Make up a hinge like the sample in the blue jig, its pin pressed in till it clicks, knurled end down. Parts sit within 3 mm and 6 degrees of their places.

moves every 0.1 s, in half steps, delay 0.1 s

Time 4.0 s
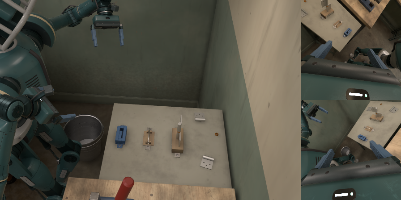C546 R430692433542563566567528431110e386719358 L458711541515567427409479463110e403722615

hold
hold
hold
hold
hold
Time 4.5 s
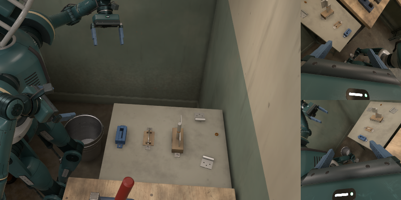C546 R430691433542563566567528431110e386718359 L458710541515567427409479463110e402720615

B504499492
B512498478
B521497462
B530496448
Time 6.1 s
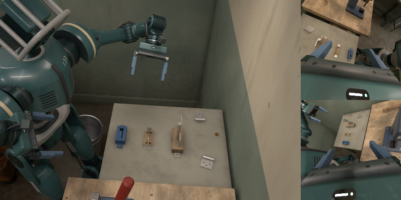C546 R432691399564563544534528410110e363718348 L500710487485567427402479502110e478720577

hold
hold
L518518489504490501460
L538540477508480501460
L556558466510472499460
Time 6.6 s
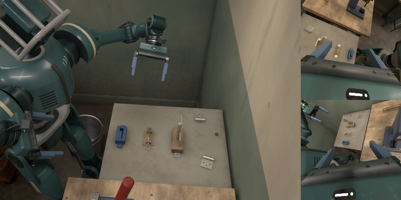C546 R432691399564563544534528410110e363718348 L502711486486568428402479499110e478720577

L564566461512466500460
L569572458512462500460
L573576456514460500460
L573578456514460500462
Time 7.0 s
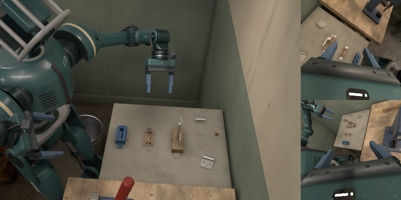C546 R432691399564563544534528410110e363717348 L514725479502574433405480475074e482722572

L573576456514460500500
L573578456514458500500
L573576458514458500500
L573576458514460500500
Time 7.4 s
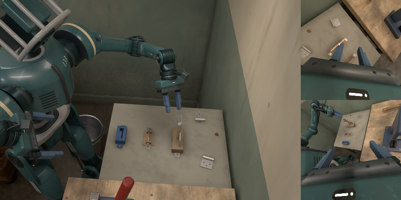C546 R432691399564563544534528410110e363717348 L530741469519580444417483447038e487729560

L573574460514460500500
L571576460514460500500
L569574460514460498500
L564568463514464498500
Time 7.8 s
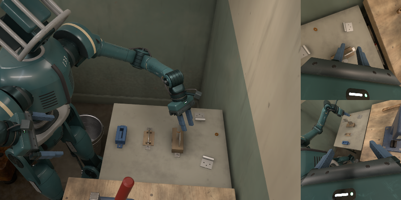C546 R432691399564563544534528410110e363717348 L545757461532586460436489424036e492734545

L560562466512466500500
L551554471510470499500
L542544476508476499500
L535534481506480499500
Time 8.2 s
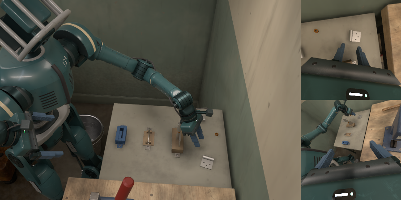C546 R432691399564563544534528410110e363717348 L557771454539589477456496410036e494736528

L526528486504484499500
L514516490
hold
L502498500500498500500
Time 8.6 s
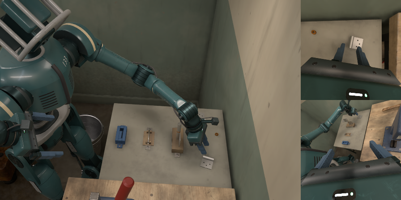C546 R432691399564563544534528410110e363717348 L563777451542590485466500406036e495735519

hold
L500500500
hold
hold
hold
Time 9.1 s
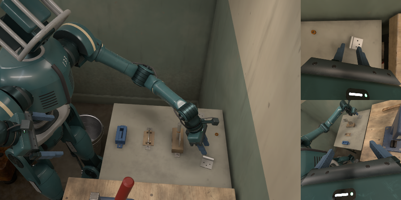C546 R432691399564563544534528410110e363718348 L563777451542590485467500406036e495735518

hold
L504522499
L509546495
L509552493
L509544493e500498486
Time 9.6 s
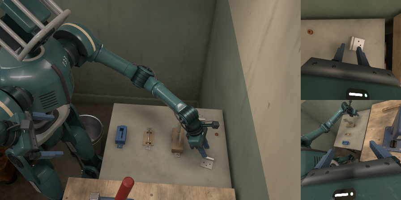C546 R432691399564563544534528410110e363718348 L564783450542590485467500405036e494736517

L509534495
L507522497
L502512498
hold
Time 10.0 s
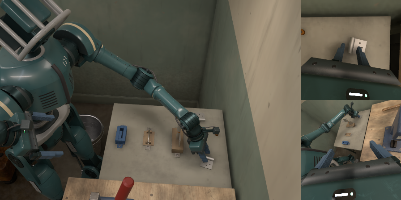C546 R432691399564563544534528410110e363718348 L565789449542590485467500406036e494736514

hold
L502500500500500500464
hold
hold
hold
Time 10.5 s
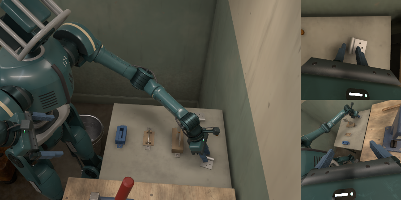C546 R432691399564563544534528410110e363718348 L566790449542590485467500406027e494736514

hold
hold
hold
hold
R521512511506502503460 L500478500
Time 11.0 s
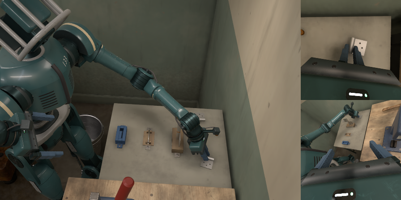C546 R432691399564563544534528410110e363718348 L566790449542590485467500406015e494736514

R543526523511504506460 L496456499500502500500
R562538532515506508460 L481438495495510495500
R571546537517506509460 L457434492487520492500
R577556540519506511460 L435432490480528487500
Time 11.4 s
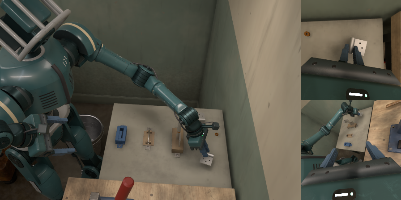C546 R442697404563562547530537412084e363716347 L563780448543588481463498407015e495735518

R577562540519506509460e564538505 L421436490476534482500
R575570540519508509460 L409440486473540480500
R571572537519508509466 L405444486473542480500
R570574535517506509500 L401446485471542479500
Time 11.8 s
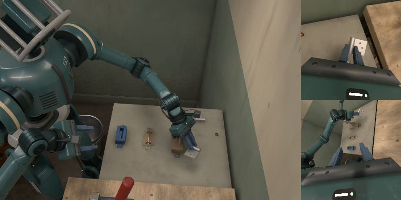C546 R458711412561560553523551417048e375722348 L546767446546577455440490421015e491739536

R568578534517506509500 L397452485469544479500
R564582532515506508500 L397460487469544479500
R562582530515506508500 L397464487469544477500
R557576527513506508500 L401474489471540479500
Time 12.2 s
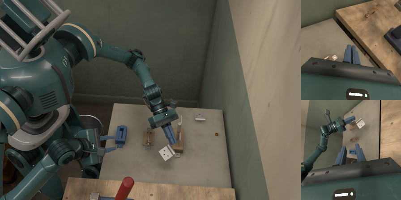C546 R472727419559557557516561423027e384734354 L525757444539557427417487446000e484740553

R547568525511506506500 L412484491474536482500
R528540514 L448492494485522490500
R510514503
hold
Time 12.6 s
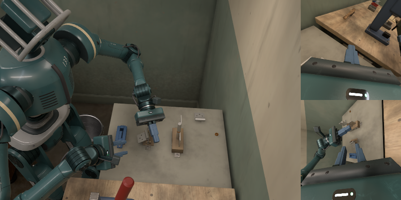C546 R480738423559555559512567426027e388742360 L511754442528542414407491465000e479739562

hold
L500500500
B499500503
B496499515
B492497533
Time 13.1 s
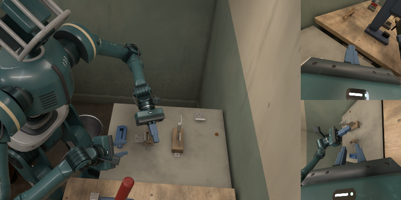C546 R480739423559555559512567426027e388742360 L511754442528542414407491465000e479739562

B488495549
B486495556
B486495552
B490497539
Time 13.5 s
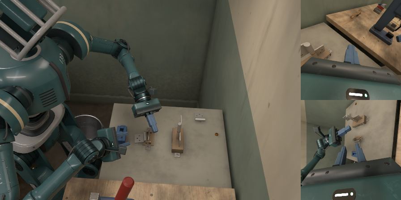C546 R482739435551555566521567428027e398742361 L510754458538542418412491454000e463739573

B495498519
hold
hold
hold
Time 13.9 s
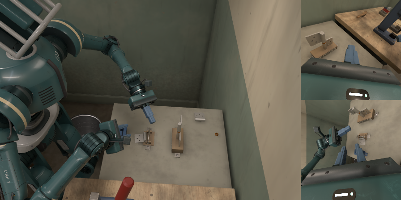C546 R482739442546555570526567430027e404742362 L508754467544542421415491448000e452739578

hold
R507514509495486491504
R513528518491472480500
R520542527486460472500
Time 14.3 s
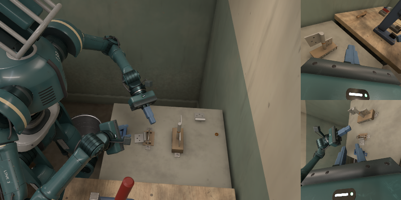C546 R482740443545555570530565430030e404742363 L508754466544542421415491448000e453739578

R522548532483454467500
R523552534481450465500
R523554534479448463500
R525556534479448463500
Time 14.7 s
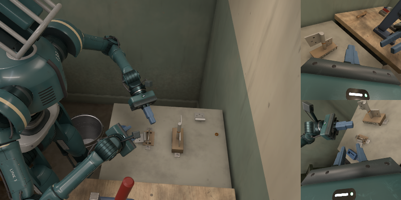C546 R486749449532555577564547440031e410744368 L508754466544542421415491448000e453739578

R525558534479448463500
R524558532479448463500
R524558532479446463500
R524554530481450465500
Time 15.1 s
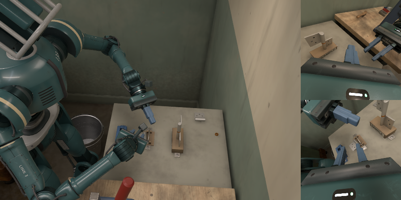C546 R491762456517559579592519466031e420745375 L508754466544542421415491448000e453739578

R522548528483454467500
R519544523484460471500
R515536518487466476500
R514528514491474480500
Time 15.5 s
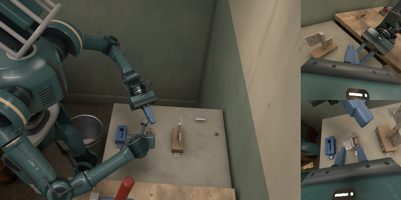C546 R496772462505566575600494499031e429744384 L508754466544542421415491448000e453739578

R510522512492480485500
R507512505495490491500
hold
hold
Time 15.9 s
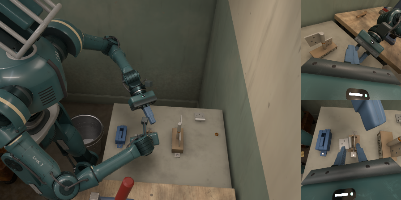C546 R498777465501569572597483515031e433743388 L508754466544542421415491448000e453739578

R500500500500500500500
hold
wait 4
R495494503500514502536 L510486518501502496525
R493486509499532504500 L519472535501506490500
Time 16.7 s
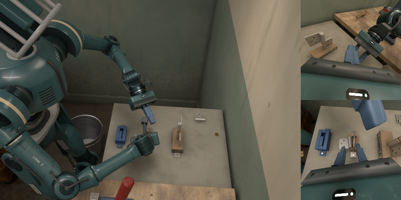C546 R498777465502570572598483514031e433743388 L508754467544542421415491448000e453739578

R490480513501546506500 L527460551502510486500
R489478517503554509500e468522485 L532456557502510486500
R488480514503558509500e467526493 L534456558502510486500
R488484514503560509500 L530458553502510486500
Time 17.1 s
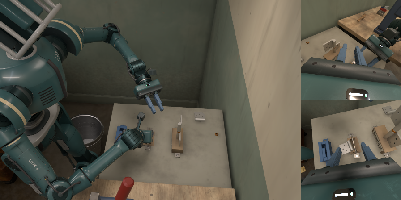C546 R496773467523570567597488480065e427746384 L514745477543539419412500453025e453727587

R486490514503562509500 L525464546502508488500
R486496514501562510500 L521472537501506490500
R486502512501562510500 L513482522
R488506510503562509500
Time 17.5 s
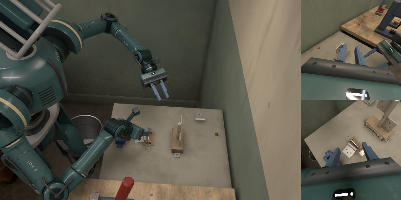C546 R494771470545573551579494439067e422752387 L519738487542537417410508458025e452716593

R489510508503558507500
R489512508501550506500e494520542
R486516510501546508500e547466495
R485522508501546508500e594416466
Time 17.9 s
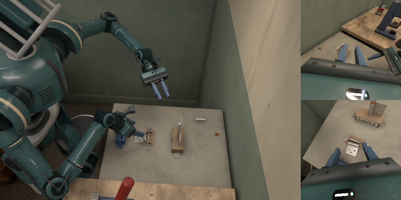C546 R491774472558575531549498413067e418759397 L519737487542537417409508458025e451715593

R486528500499546508500e596408480
R488528500499544508500e570434508
R490522502501538508500e545462525
R490518502501528506500e525484524
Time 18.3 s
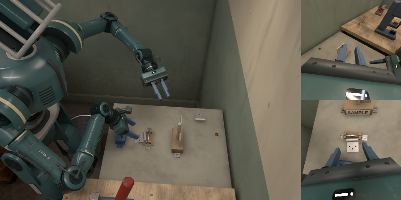C546 R488778473562578511519498402067e435743394 L519738487542537417409508458025e451715593

R494512501499520504500e515494520
R496504501500510502500e506498511
hold
R500500500
